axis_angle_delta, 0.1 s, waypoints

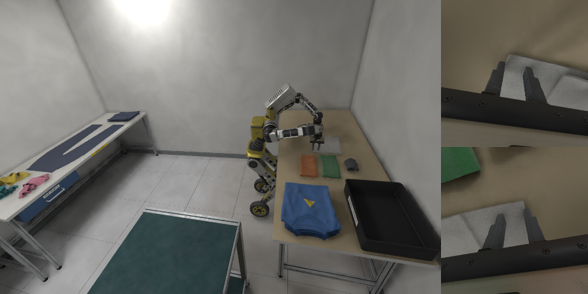R 432 -48 823, 0 0 -100, -100 7 0, 31. L 453 178 827, 0 0 -100, 100 -9 0, 31. Base. Camera 148 -1687 1913, -29 79 -54, 96 26 -13

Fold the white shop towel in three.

right position: 0.1 -0.1 -0.8; rotation: 0.34 -0.85 -0.39 0.4
left position: 0.1 0.1 -1.0; rotation: -0.32 -0.92 0.24 0.7
base: 0.1 0.0 0.0
